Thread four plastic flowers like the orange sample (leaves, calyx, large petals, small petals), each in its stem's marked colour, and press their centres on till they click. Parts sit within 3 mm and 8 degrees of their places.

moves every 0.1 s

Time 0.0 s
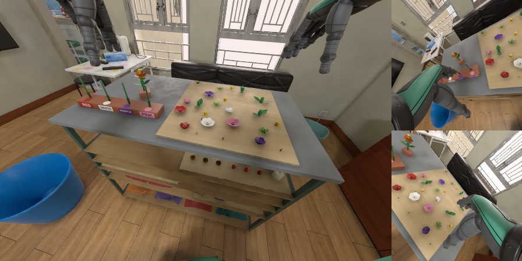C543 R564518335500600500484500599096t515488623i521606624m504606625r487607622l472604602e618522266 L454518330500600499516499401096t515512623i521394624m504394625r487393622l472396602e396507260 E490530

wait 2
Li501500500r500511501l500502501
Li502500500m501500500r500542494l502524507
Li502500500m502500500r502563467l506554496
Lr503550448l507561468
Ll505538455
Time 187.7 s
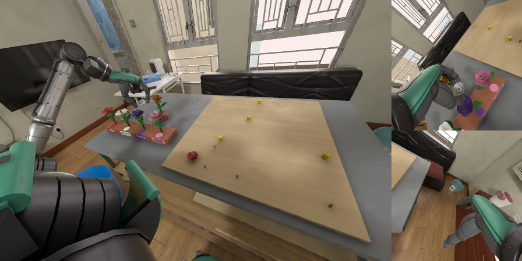C538 R624520240500600500570500572096t515488623i521606624m504606625r487607622l472604602e601523155 L437550371502600502423503436032t515478624i524431626m506430625r490459562l478460556e391551293 E545530

L446498515500490501500
L447498515500490500500
L452499513500492500500t502496499m500502500l501500499
L460501511500493501500e501497504
L474504508500495501500e502502503
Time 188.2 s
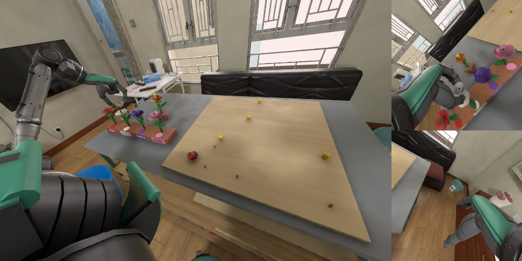C538 R624520240500600500570500572096t515488623i521606624m504606625r487607622l472604602e601523155 L409550379502600502435503424032t516478624i524431626m506431625r490459562l479460556e391549293 E545530

L486506505e501503500
L495505502500499501500e499500497
L498502500t499495500m500501500e499499498
hold
hold
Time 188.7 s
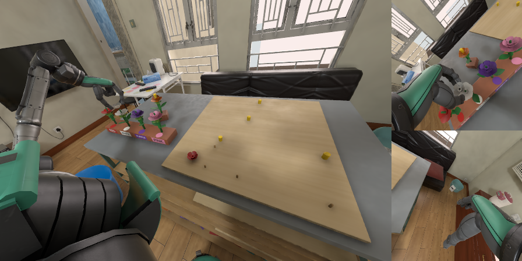C538 R624520240500600500570500572096t515488623i521606624m504606625r487607622l472604602e601523155 L405552380501600502437502422032t516478624i524431626m506431626r490459562l479460556e391549293 E545530

L500502501
L500504501
L500505500
L500504500
L500503500
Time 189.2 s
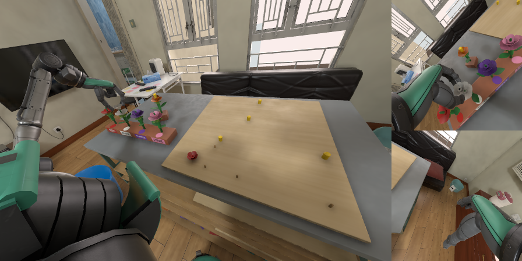C538 R624520240500600500570500572096t515488623i521606624m504606625r487607622l472604602e601523155 L405554381501600502437502422032t515478625i524431626m506431626r490459562l479460556e391549292 E545530

L500504500
L500506500
L500507500
L500506500
L500505500
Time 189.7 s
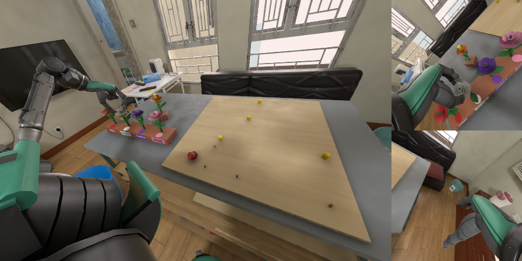C538 R624520240500600500570500572096t515488623i521606624m504606625r487607622l472604602e601523155 L405556381501600502437502422032t515478625i524431626m506431626r490459562l479460556e390550291 E545530

L500505500
L500504500
L500502500
L500501500
hold
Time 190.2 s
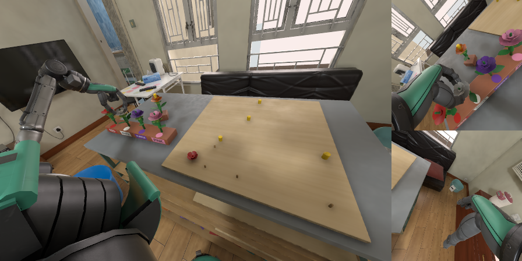C538 R624520240500600500570500572096t515488623i521606624m504606625r487607622l472604602e601523155 L405558381501600502437502422032t515478625i524431626m506431626r490459562l479460556e390551290 E545530

hold
Lt501496500i500502500
Lt500499500i500501500m500501500
Lt500501500i500499500m500499500
Lt500501500i500499500m500498500
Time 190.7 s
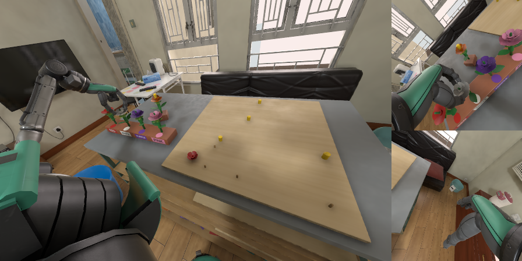C538 R624520240500600500570500572096t515488623i521606624m504606625r487607622l472604602e601523155 L405558381501600502437502422034t515479625i524430626m506430626r490459562l479460556e390551290 E545530

Lt500502500i500498500m500497500
Lt500503500i500497500m500497500
Li500496500m500497500
Lt500501500r500500502l500500502
hold
Li499500500r500500502
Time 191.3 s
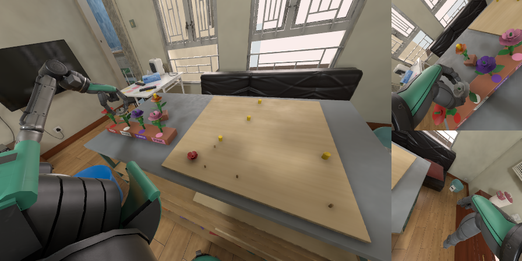C538 R624520240500600500570500572096t515488623i521606624m504606625r487607622l472604602e601523155 L405558381501600502437502422041t515482625i524426626m506426626r490459563l478460557e390551290 E545530

L500498500t500499500r500500502l500500502
L501491499r500500502
L503485497500502500500t500500499i500499500m500499500
L510485492501507500500t500501500r500500501l501501501
L518490487500511500500
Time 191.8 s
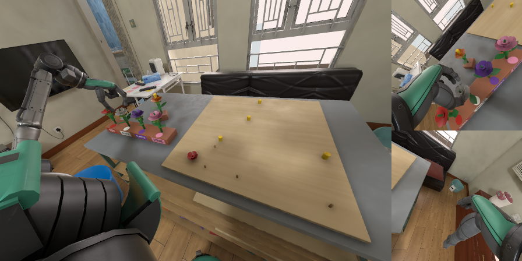C538 R624520240500600500570500572096t515488623i521606624m504606625r487607622l472604602e601523155 L408553378501600503432503426041t515482624i524425626m506425626r490459566l479461559e390550291 E545530

L524495483500515500500e501505499
L528497481500517500500e502507501
L529499480500518500500
L530500479499518500500
L530499479499518500500
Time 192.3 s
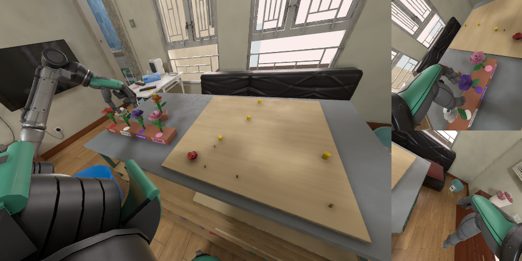C538 R624520240500600500570500572096t515488623i521606624m504606625r487607622l472604602e601523155 L422552368501600502413502450042t515482625i524425626m506425626r490460566l479461560e390552291 E545530

L529500479499518500500
L529500480499518499500
L529500480500519499500e502503503
L529500480500519500500e503503505
L529500480499518500500e503501506
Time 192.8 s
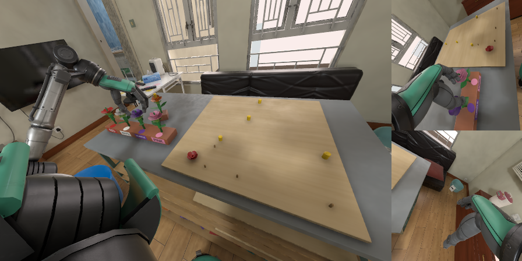C538 R624520240500600500570500572096t515488623i521606624m504606625r487607622l472604602e601523155 L437552357502600502402502481042t515482625i524425626m506425626r490460566l479461560e391553291 E545530

L530501480499518500500
L529505479499518500500
L529509479500518499500
L529514479500518499500
L529517480500518500500e502502503
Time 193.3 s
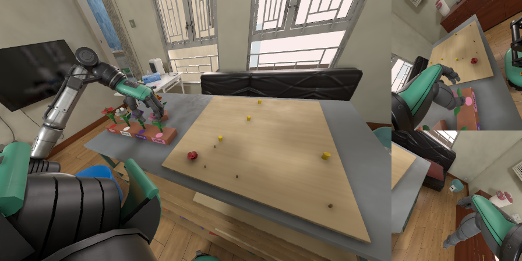C538 R624520240500600500570500572096t515488623i521606624m504606625r487607622l472604602e601523155 L452557347502600501401502514042t515482625i524425626m506425626r490460566l479461560e392553293 E545530

L529518480499518500500e503502505
L530517480499518499500e503500506
L530517480500518499500e502497506
L529517479500518500500e503497508
L529518479500518500500
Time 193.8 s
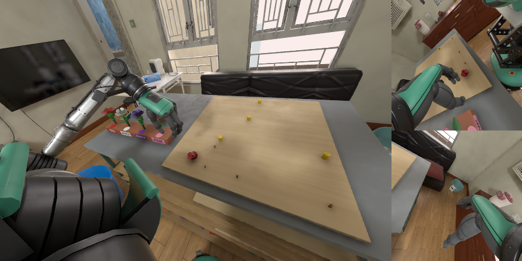C538 R624520240500600500570500572096t515488623i521606624m504606625r487607622l472604602e601523155 L468566336501600499411502545042t515482625i524425626m506425626r490460566l479461560e393552296 E545530

L529517480500518500500
L529518480500517500500
L528517481500516500500
L525516483500515499500
L517514488499511499500
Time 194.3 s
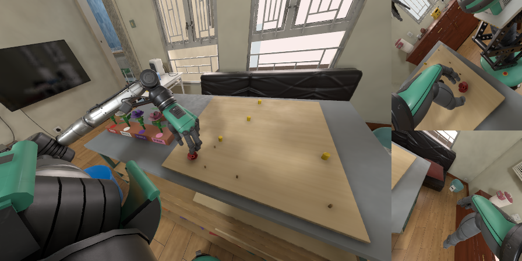C538 R624520241500600500570500572096t515488623i521606624m504606625r487607622l472604602e601523155 L482576326501600499428502569042t515482625i524425626m506425626r490460566l479461560e397547304 E545530

L509511493500506499500
L503507497
hold
L500499500500500500500
L500499500
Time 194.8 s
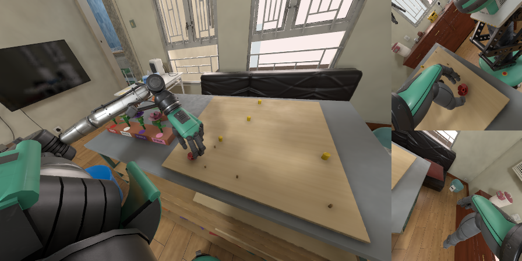C538 R624520241500600500570500572096t515488623i521606624m504606625r487607622l472604602e601523155 L483578325501600499430502571042t515482625i524425626m506425626r490460566l479461560e397545305 E545530

L500500500
L500504500
L501507499499499500500e501504500
L501510499
L501511500500499500500
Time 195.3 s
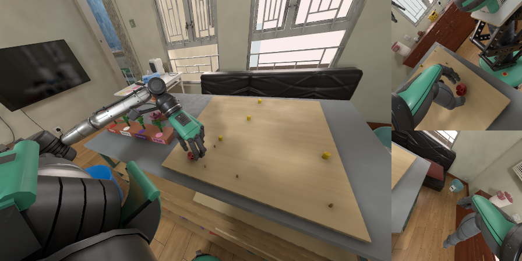C538 R624520240500600500570500572096t515488623i521606624m504606625r487607622l472604602e601523155 L484581325501600498429502571042t515482625i524425626m506425626r490460566l479461560e397546305 E545530

L500509500
L499506500
hold
hold
hold
L501501500
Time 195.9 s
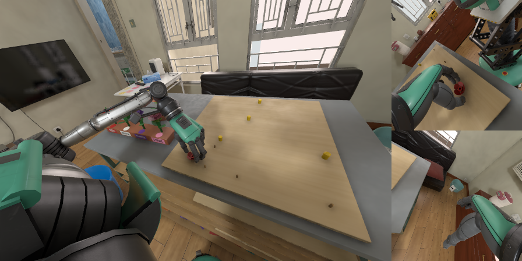C538 R624520240500600500570500572096t515488623i521606624m504606625r487607622l472604602e601523155 L483583325501600498429502570042t515482625i524425626m506425626r490460566l479461560e397546304 E545530

Lt500496500i500504500m500504500
Lt500494500i500506500m500506500
L500500500t500494500i500506500m500506500
Lt500498500i500502500m500502500
Lt500496499i500502499m500501499r500500499l500500499
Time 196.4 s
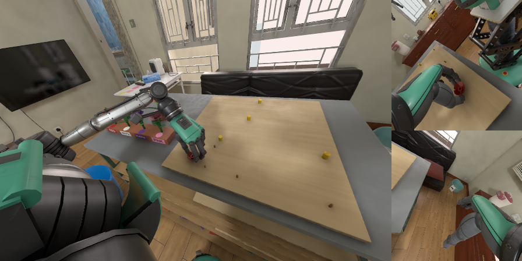C538 R624520240500600500570500572096t515488623i521606624m504606625r487607622l472604602e601523155 L484584325501600499429502570033t515478625i524429626m506430626r490460566l479461560e397546305 E545530

Lr500500498l500500498
Lt500494499i500504499m500503499r500500497l500500497
L500497499
L500492499
L500487500
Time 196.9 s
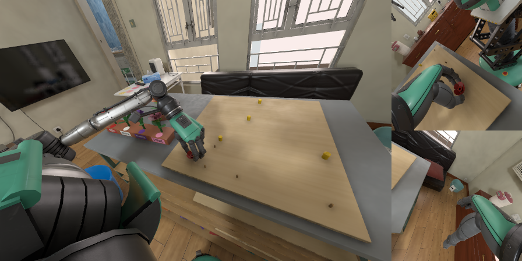C538 R624520240500600500570500572096t515488623i521606624m504606625r487607622l472604602e601523155 L484582325501600499429502570032t515477625i524430625m506431625r490460563l478461557e397546305 E545530

L500485500
L500489500r500499499l501499499
hold
hold
hold
L493494504500497500500
